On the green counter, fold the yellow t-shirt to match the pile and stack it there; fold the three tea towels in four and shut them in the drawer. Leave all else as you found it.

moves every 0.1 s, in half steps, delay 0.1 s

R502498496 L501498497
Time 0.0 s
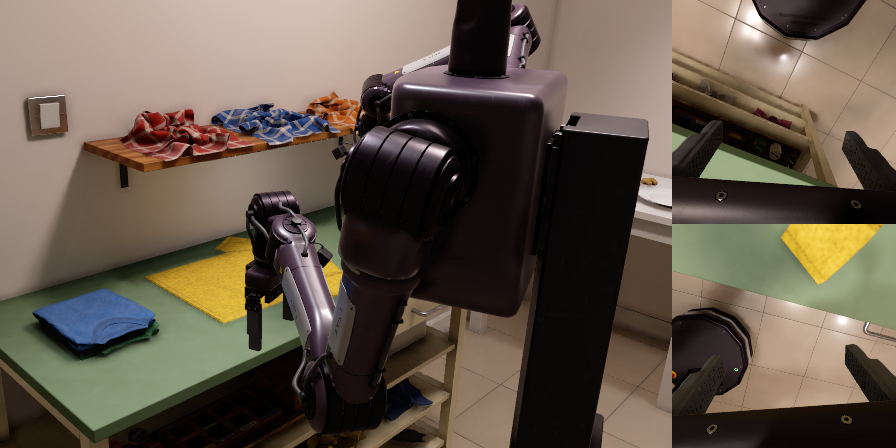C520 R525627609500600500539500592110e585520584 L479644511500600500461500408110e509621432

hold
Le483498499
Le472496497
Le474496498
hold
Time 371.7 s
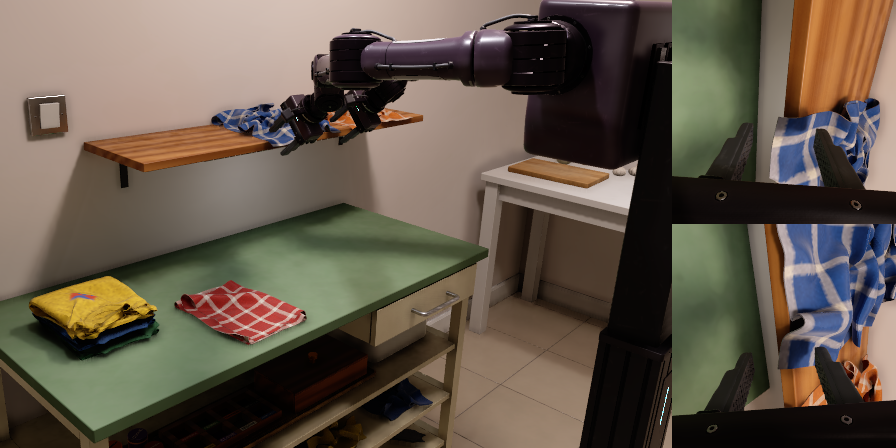C520 R505595709444564552453423544055e622539669 L468595666444565552453424544055e513533554

R500512500 L501512497
R502512499 L501512497
R501512497 L501510497
R501510497 L502510499
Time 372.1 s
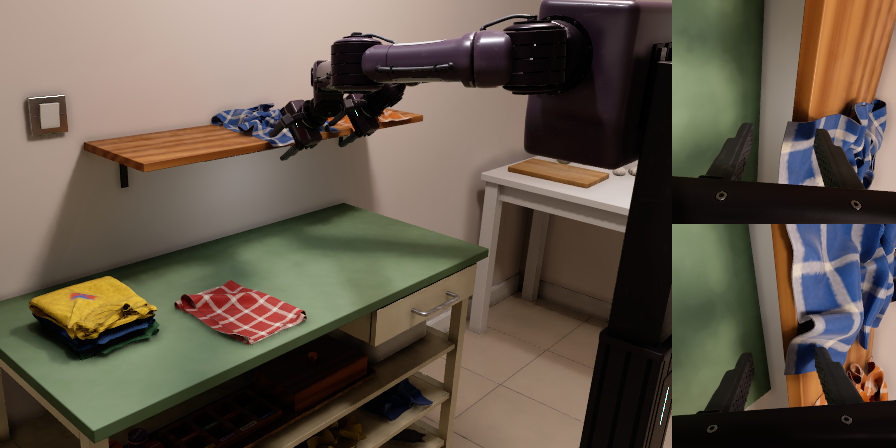C520 R504598710444564552453423544055e621540668 L468598666444564552453424544055e513534555

R502506499 L503506498
R502504499 L503502498
R503502498
L501500497
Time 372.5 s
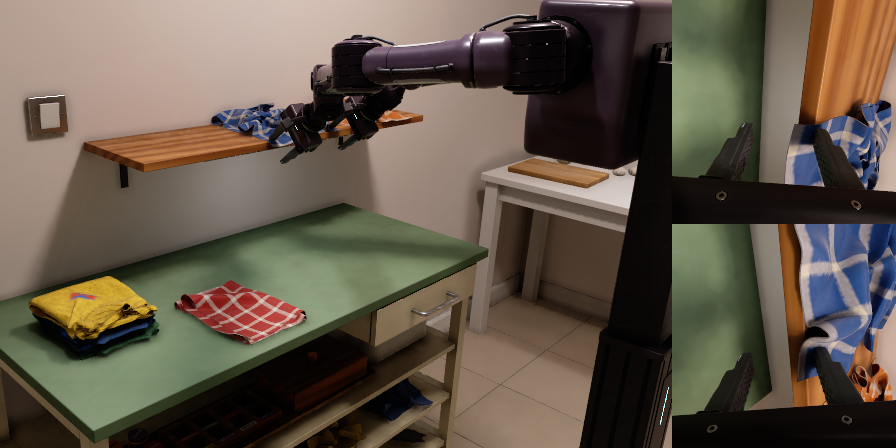C520 R504600710443564552453423544056e620541668 L468600666444564552453424544055e513535555

hold
hold
hold
hold
R503498498499500498493 L502494499501500502493
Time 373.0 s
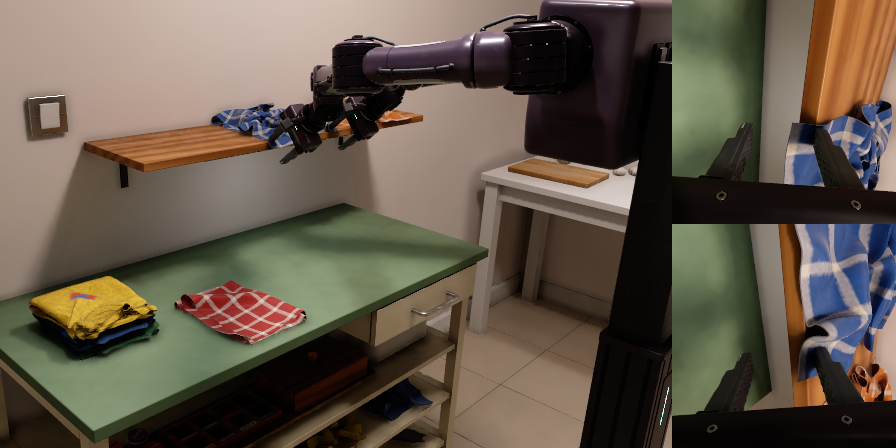C520 R504600710443564552453423543056e620541668 L468600666444564552453424544055e513535555

R503496498499500498486 L500492500501500502486
R503494498 L497492499500500500500
R503492498500500500481 L498492501500500500479
R505498497 L500492500
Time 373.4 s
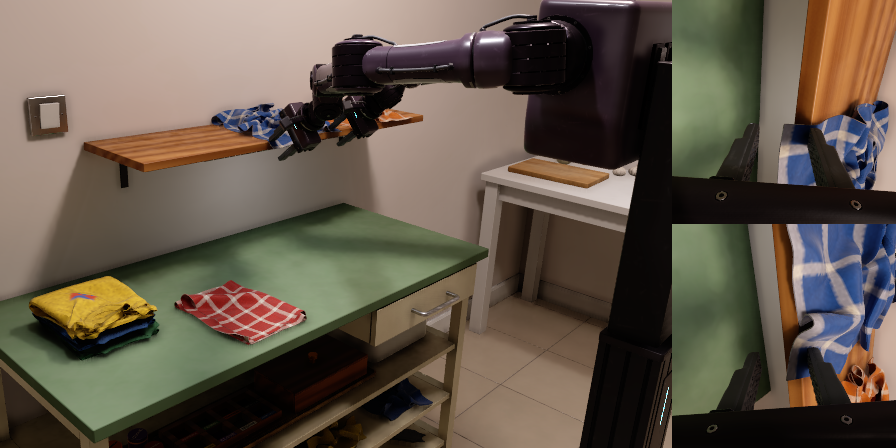C520 R504598710443564552454423544037e620541668 L467599667444564552453423544037e513535555

R505500497499500498492 L500492500500500500493
R503498498 L498492501
R505500497499500498493 L498494501500500500493
R505498497 L498492501
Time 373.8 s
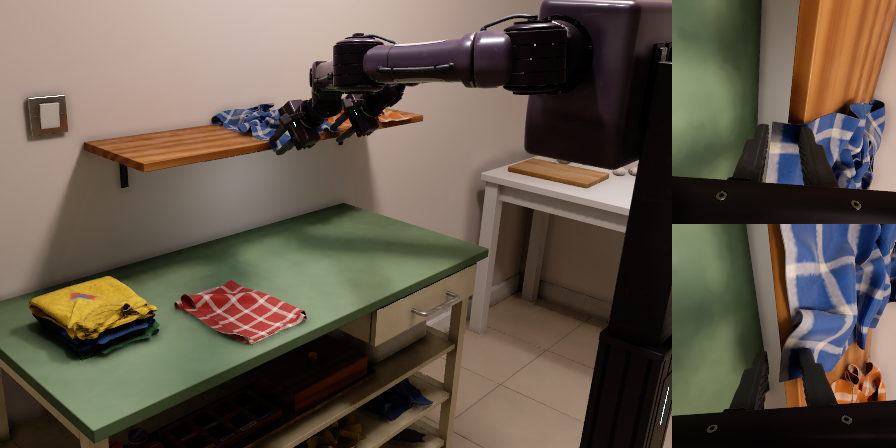C520 R504597710443563552454423543023e620540668 L467598667444564552453423544021e514534556

R505500497499500498492 L498492501500500500493
R503498498e484492494 L498492501
R502494499500500500493 L498492501500500500493
R501490497500500500493 L498490501500500500493
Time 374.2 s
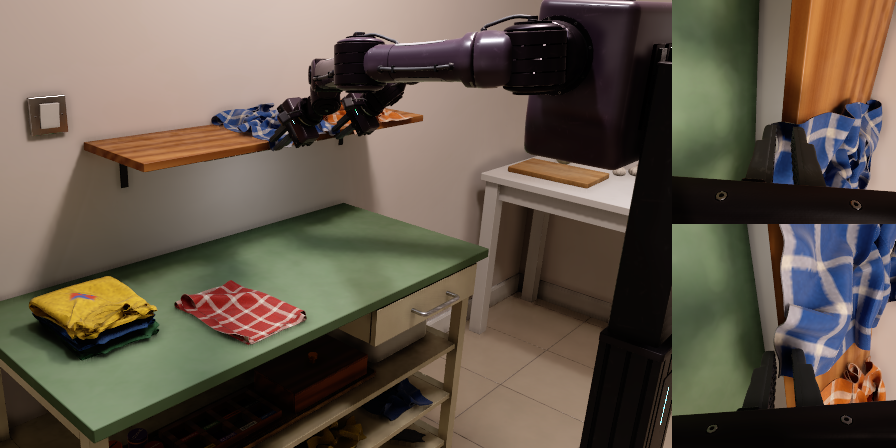C520 R504597710444564552453423544007e620539669 L466596668444564552453423544007e514534557

R499488498500500500495 L500488500500500500495
hold
hold
hold
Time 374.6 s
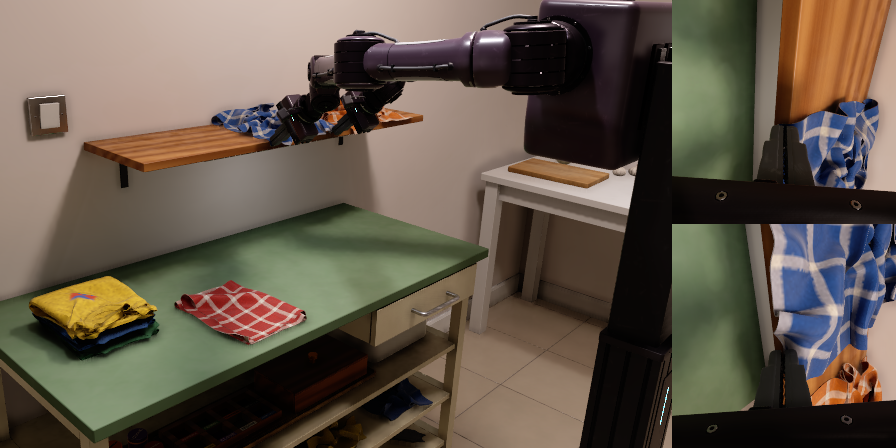C520 R504596710444564552453423543002e620538669 L466595669444564552453423544001e514533557

hold
R505496497 L502498496
R506494494 L506494494
R509492492 L508492490
R511490491 L509490489
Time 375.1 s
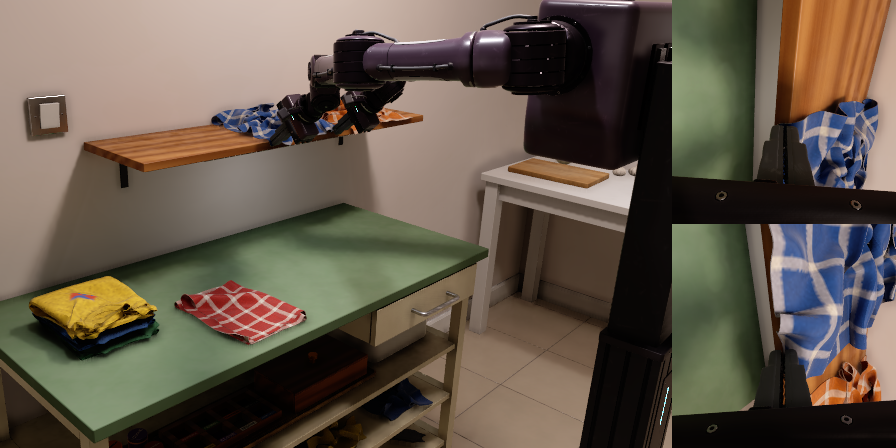C520 R504595710443564552453423543002e621538669 L466595668444564552453423544001e514533557

R512488490497500499500 L510488486501500497500
R514488488495500496500 L511488483498500494500e496488498
R516486487495498496500 L511488481497500495500
R517482486495498496500 L509484477497502495500
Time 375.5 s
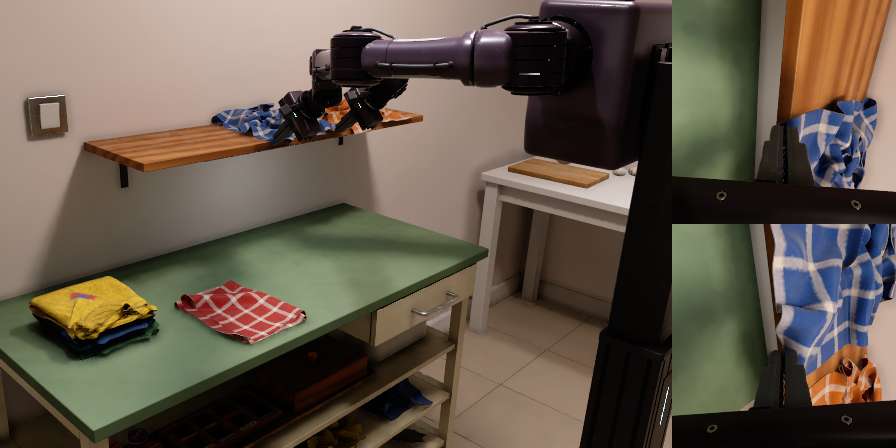C520 R507593708444566550452425545002e623537670 L468592666445566552451425545001e512531554

R521482484493500497500 L510482475498502494500
R520482482493500497500 L510482472498500494500
R520482482495500496500 L512484471497500495500
R522482483495498496500 L513484472497502495500
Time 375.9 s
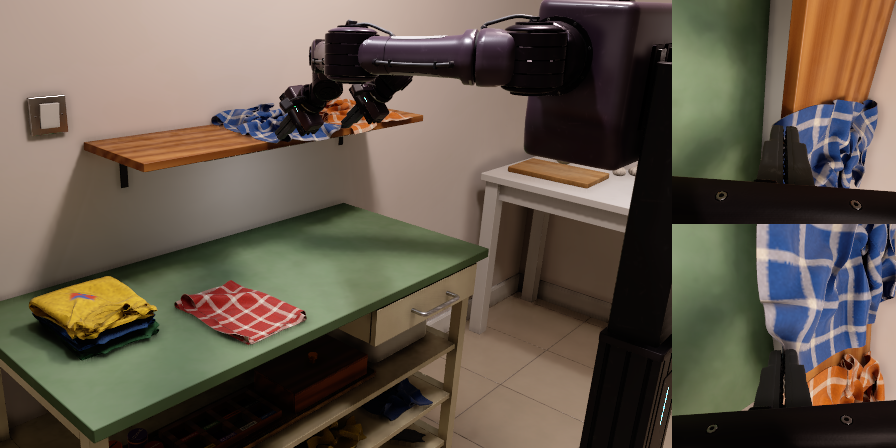C520 R511589705445569547450428548002e625536672 L470589661448569551449427546001e510529550

R526486481493498497500 L515486471497502492500
R528486477492498496500 L517486467496500491500
R533486474492500496500 L521486462495500492500
R535486470492500496500 L525486457496502493500
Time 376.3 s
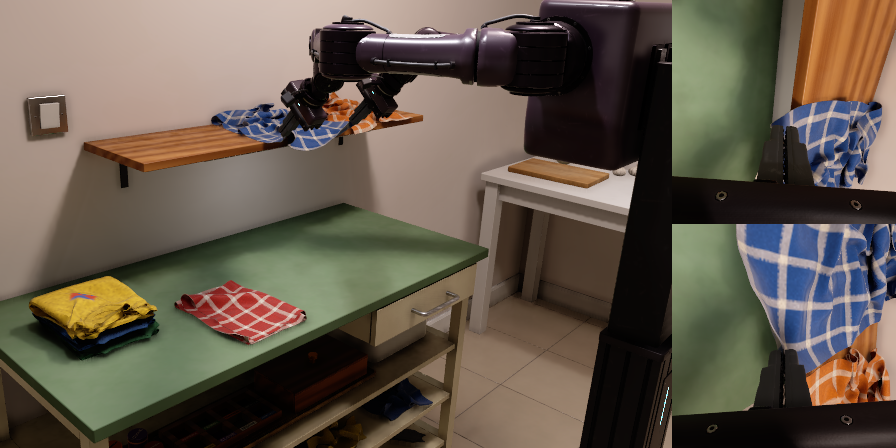C520 R516586701447573543448432551002e629535673 L473586654453573549445432548001e508527544

R537488469492498496500 L525486455497502492500
R537486469492498496500 L525486455496502491500
R537488469491498494500 L524486456496502491500
R535488470491498494500 L524488460495500492500
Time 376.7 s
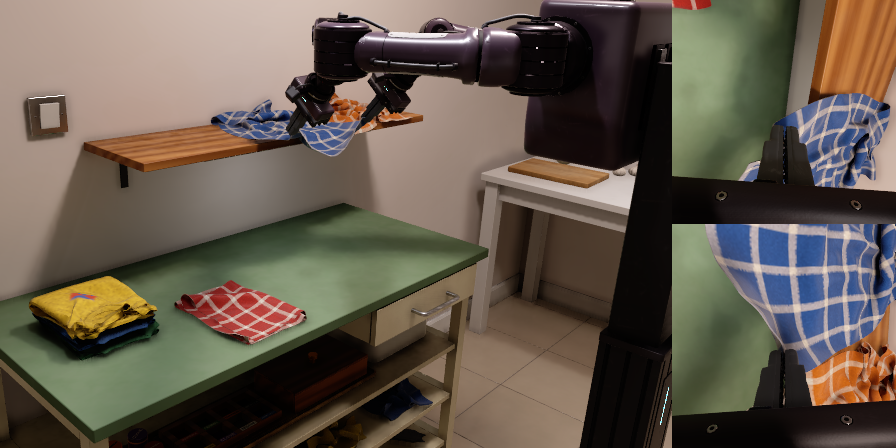C520 R524583694449577538445436554002e634534675 L478583645458577548442436551001e506526537

R531490475492500496500 L522492464495500492500
R526492478492500496500 L521492470497502492500e496490486
R520496482492498496500e501488502 L516494477497502492500
R514496488492498496500e497490499 L511496483496502493500
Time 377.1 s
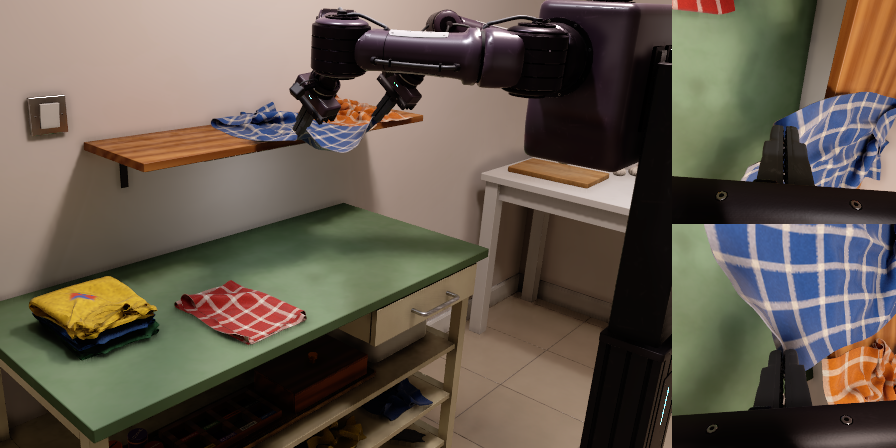C520 R530582689451581533442442557002e637534676 L482582637463580546439441553001e505525531

R507496493e494494499 L506498491497500495500
Re491502497
L502498499
hold
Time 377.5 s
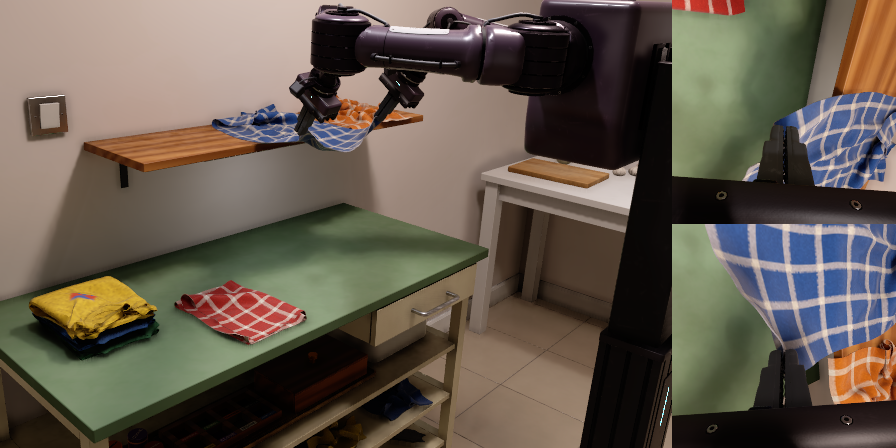C520 R531582688452582531441444559002e637532676 L483581636465582545437444554001e505523530

hold
hold
R508496495496500498500 L507498493499502496500
R512496490491498497500 L512498490499502491500
R519496485489498498500 L518496483498502489500
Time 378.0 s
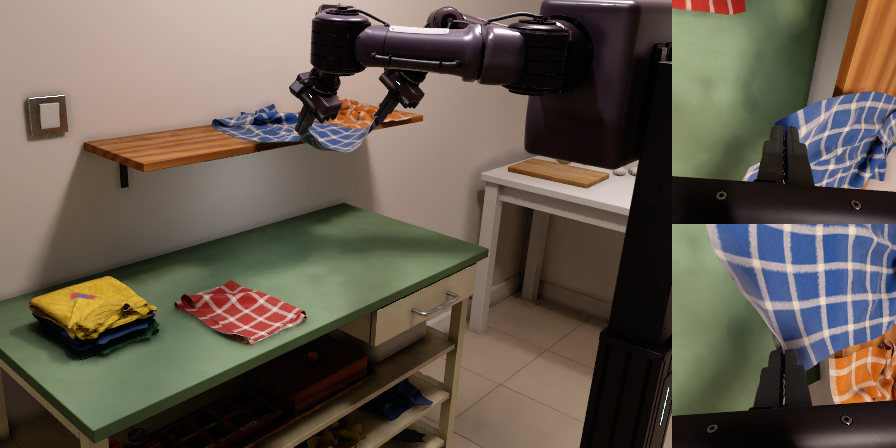C520 R531581688453583530441445559002e638532676 L484581636467583545437445555001e505523530

R527496480491498497500 L525494479498502489500
R534494475491498497500e515488505 L530494473496502491500
R539494472491498497500e520478506 L536494467496502491500
R542494470491498497500e522476505 L538492463498502489500
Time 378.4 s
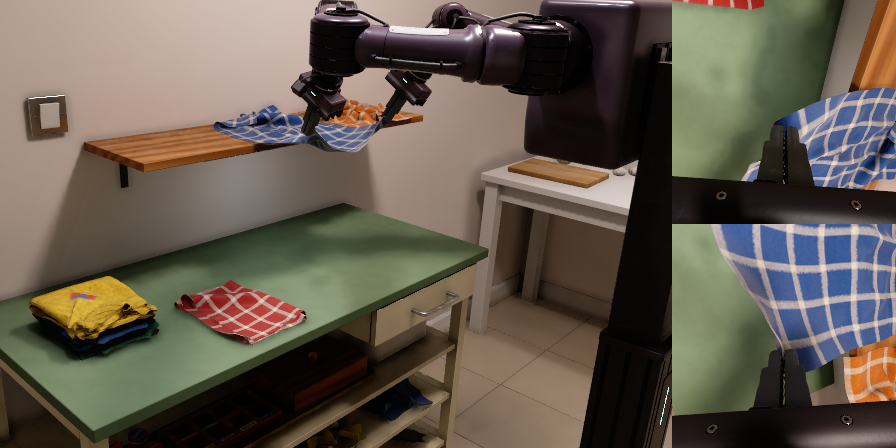C520 R536581684454586523439451562002e641531677 L488581632474586544434451557001e504523527

R546494468489498495500e528478506 L541494464498502489500
R546494468489498495500e528476506 L540496462498502489500
R545496466488498496500e530476502 L540496462498502489500e498502487
R543498467489498498500e528482503 L540498462496502491500e501498480
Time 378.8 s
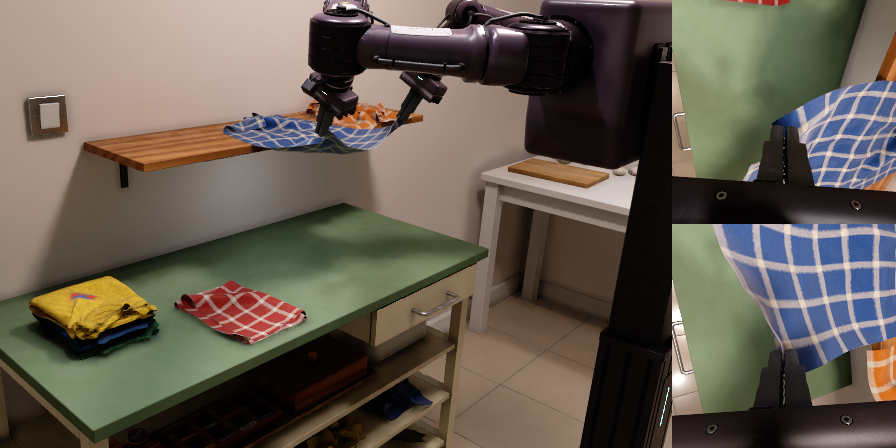C520 R546580677456588516437457564002e648526678 L496579624481588543431457558001e504523521

R541496468491498497500e527480501 L539496465498502489500e502490477
R542500465489498495500e524486501 L538498463498502489500e502488474
R541498464489498498500 L540500462498504489500e503496479
R542498463489498498500 L541500461498504489500
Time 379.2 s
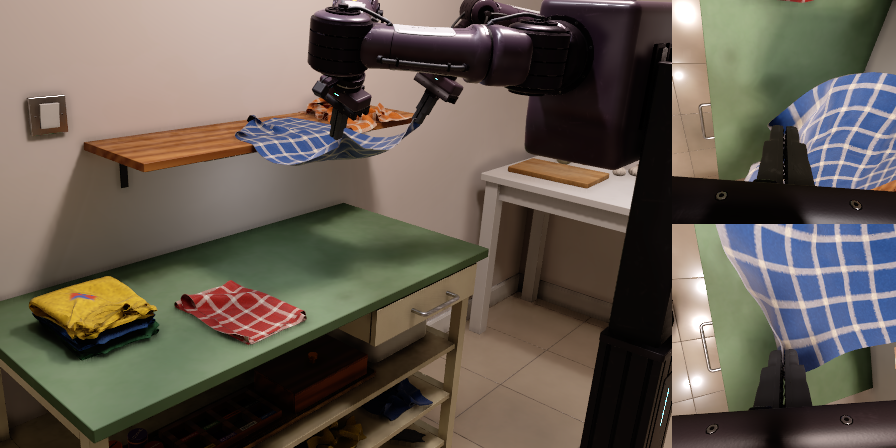C520 R555580670458590508435464567002e656522678 L505579616488590541429463560001e504521514

R546500460489496498500e531496499 L544500457497502488500e506494472
R551502457489496498500e534490497 L547500455497502488500e507490467
R551500454489498498500e536494496 L549500454500502488500e508494461
R551500454489498498500 L550500453500502488500
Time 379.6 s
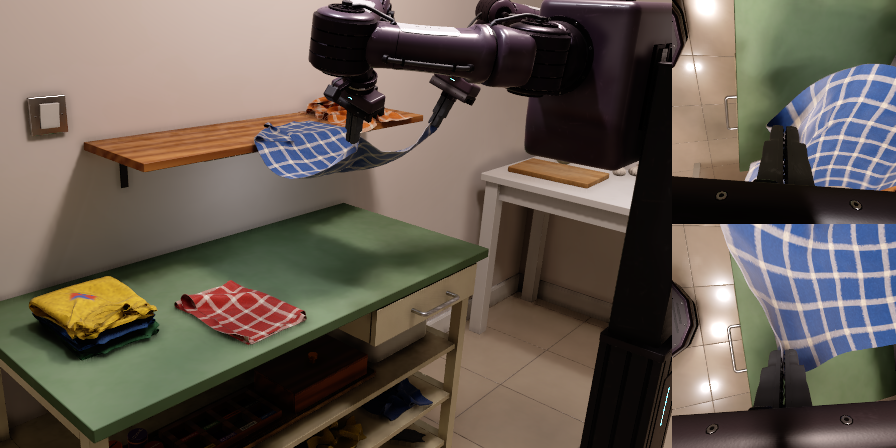C520 R564580662459591500433470568002e665521678 L514580607497592540427471562001e505520507

R550500455489498495500 L549500454498502489500
R548500456489498495500 L547502455498504489500
R545500459489498498500 L544502457498504489500
R541500461489496498500 L540500459497502488500
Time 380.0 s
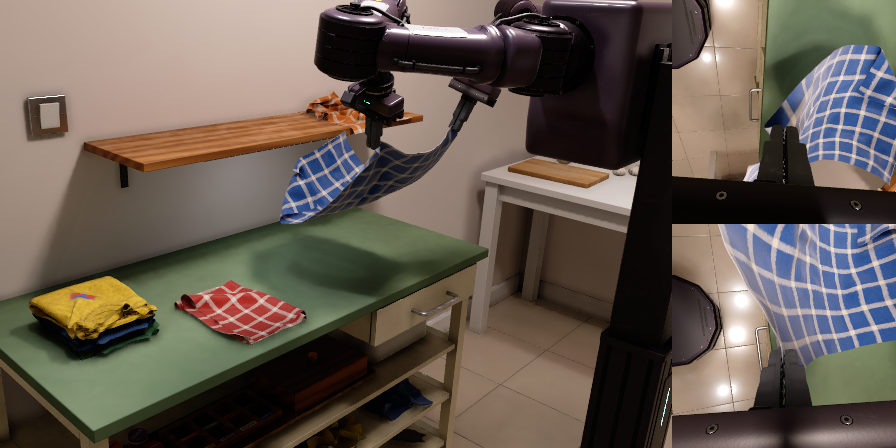C520 R575580652461592492432477569002e673522676 L524580597505592539426477563001e508521498

R539500465489496498500 L538498463498502489500
R533500471489498498500 L532498469498502489500
R527500475489498498500 L528500474500502488500
R520500480489498498500 L521500481500502488500
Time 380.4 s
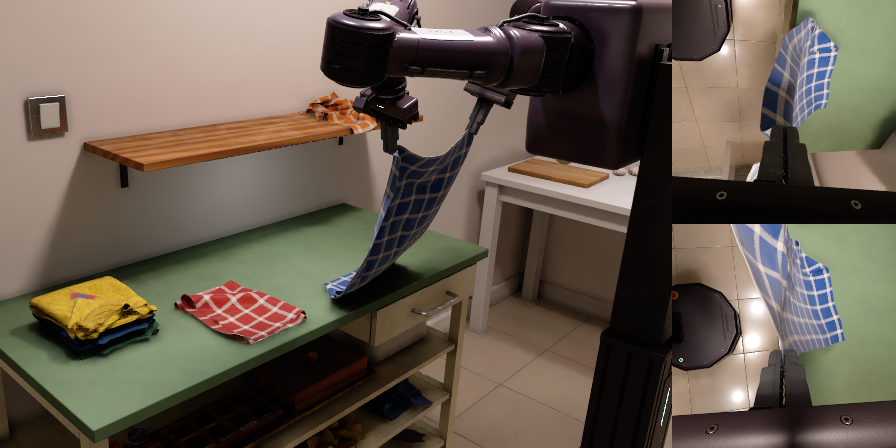C520 R583580645463591484430484569002e680523674 L532580589513592538426484565001e510522491

R513498487491498497500 L514500488498502489500
R507498493493498497500 L507498496498502494500
hold
hold
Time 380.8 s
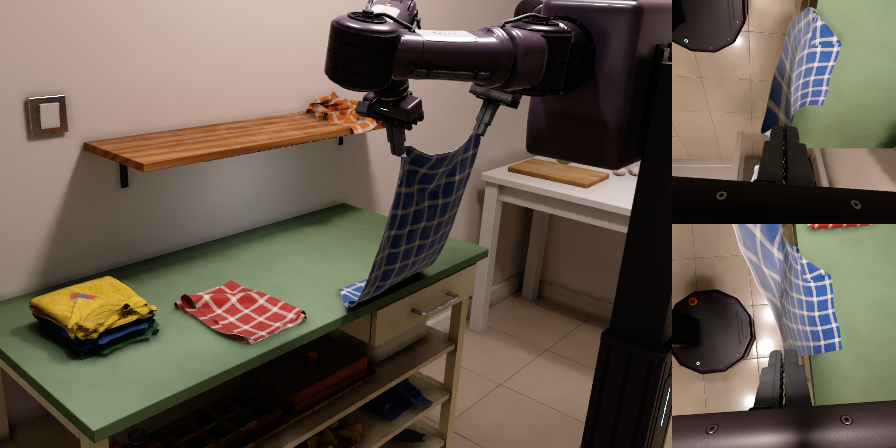C520 R586580642465591477428490569002e683523673 L535580587520591537425489566001e511523488

hold
L502498496
hold
hold
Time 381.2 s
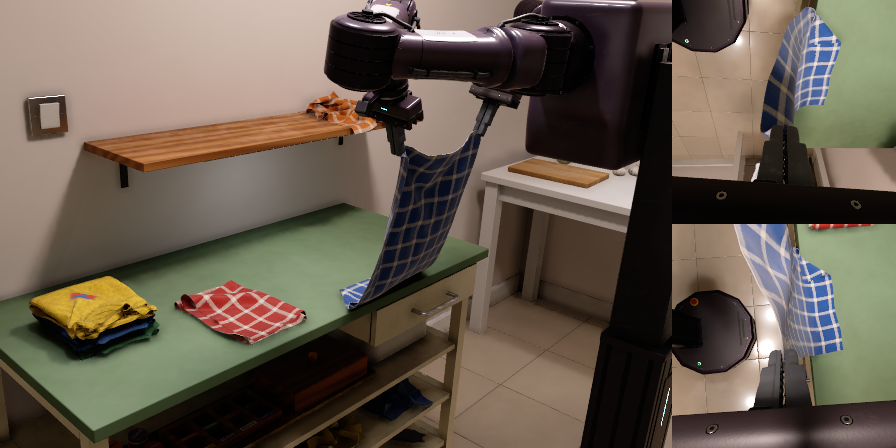C520 R586580642465591477428490569002e683523673 L535580587520591537426490566001e511523488

hold
hold
hold
hold
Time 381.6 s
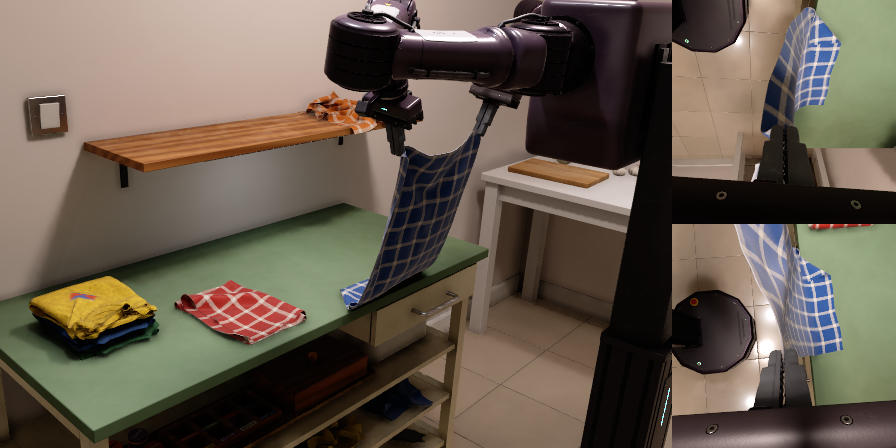C520 R586580642465591477428490569002e683523673 L535580587520591537426489566001e511523488

hold
hold
hold
hold
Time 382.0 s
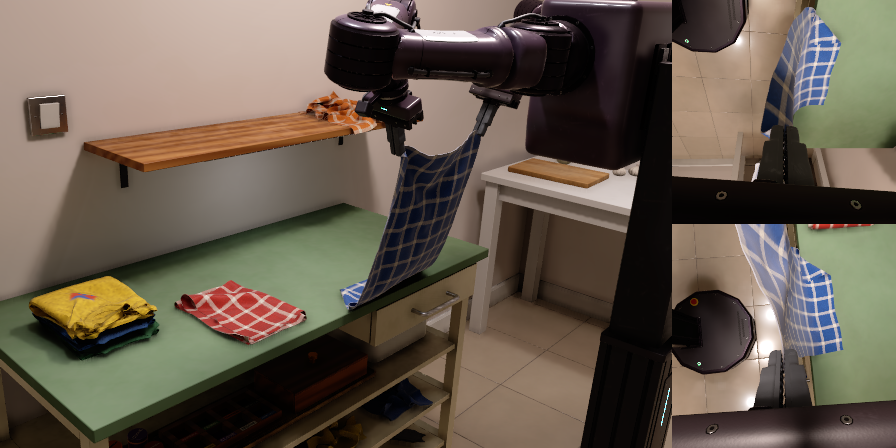C520 R586580642465591477428490569002e683523673 L535580587520591537426489566001e511523488

hold
hold
hold
hold
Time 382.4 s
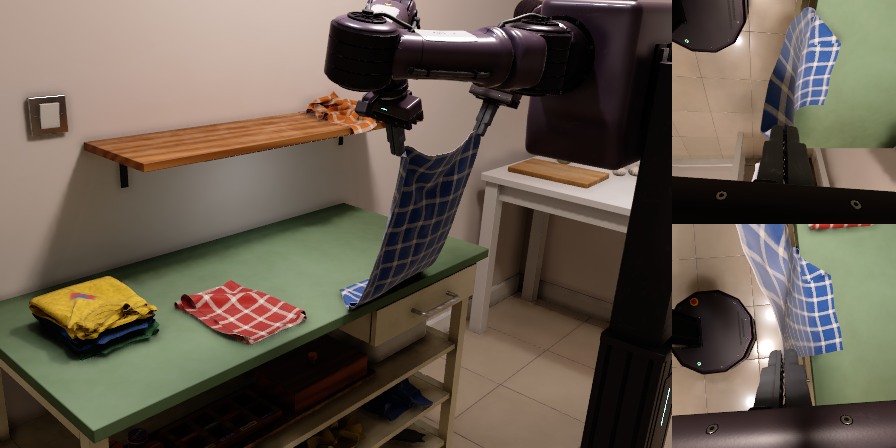C520 R586580642465591477428490569002e683523673 L535580587520591537426489566001e511523488

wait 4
B498500500
B488499500
B473497500
B462496499
B462496499
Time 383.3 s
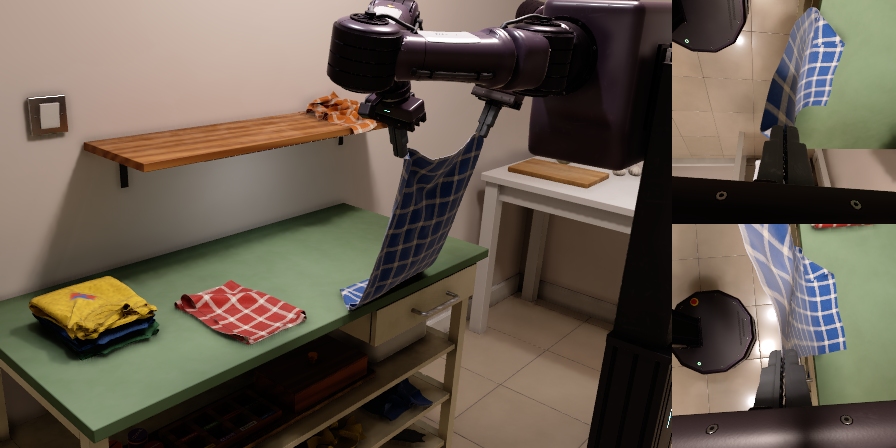C520 R589581640466591476428491569002e687523670 L538581585520591536426490566001e516523485

R510496493501500502500 B471497500
B487498500
hold
hold
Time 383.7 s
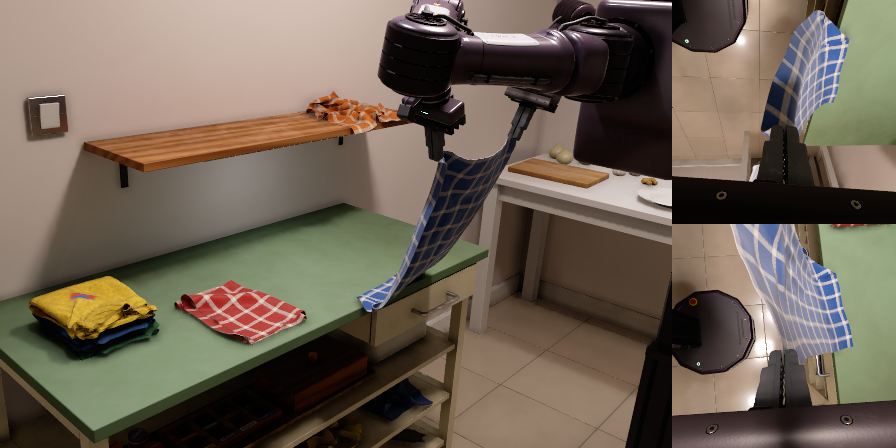C520 R604579629464591478429488569002e697523662 L553579574519591537426488566001e526523478

hold
hold
hold
hold
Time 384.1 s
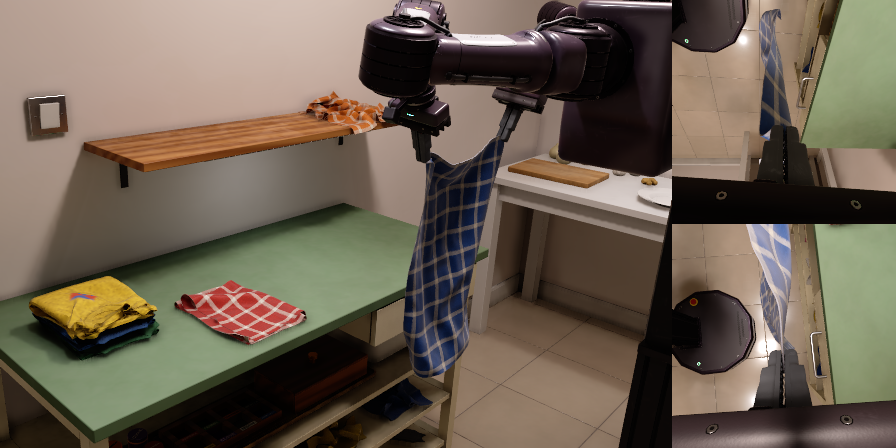C520 R599581633465591476428491569002e697523663 L548581578520591536426490566001e525523478

hold
hold
R493502504
hold
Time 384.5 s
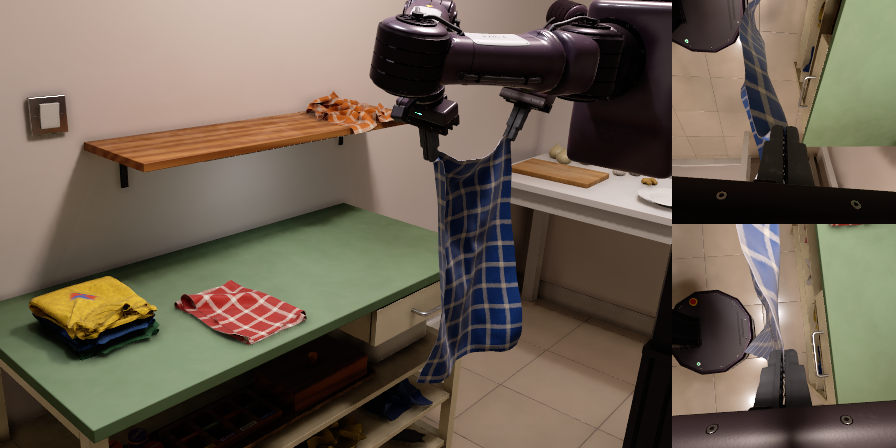C520 R601580631465591477429490569002e697523663 L550580576520591537426489566001e525523478

hold
L507496493
hold
hold
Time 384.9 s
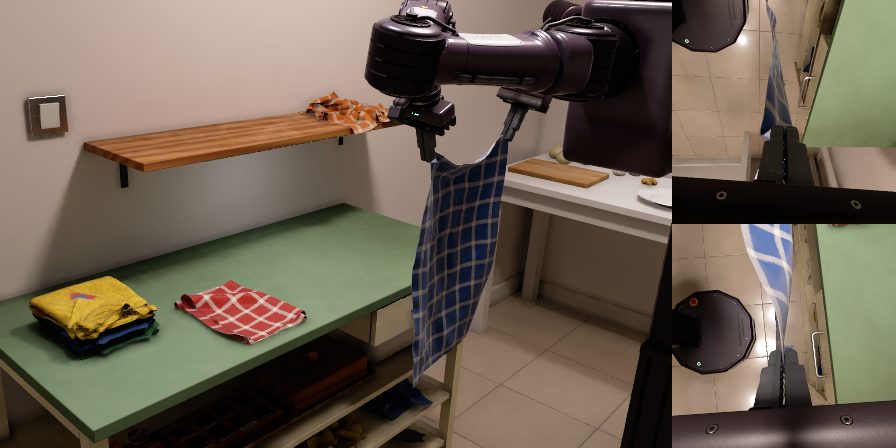C520 R601580632465591477429490569002e697523663 L550580577520591537426490566001e525523478

hold
hold
hold
hold
